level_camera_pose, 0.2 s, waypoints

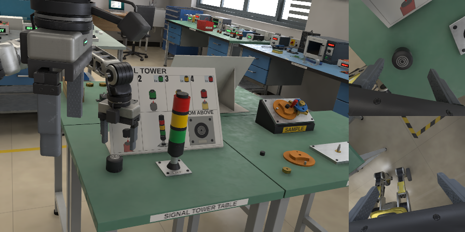R -120 178 408, 0 100 0, 5 0 -100, 110. L -117 449 937, 4 100 2, 93 -3 -36, 83. Base. Camera 539, 4 35 94, 99 -11 0
R470545352500600500505500400110 L471612484504600502593497464083 B500500500

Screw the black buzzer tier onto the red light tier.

L469614484500600500597500476083
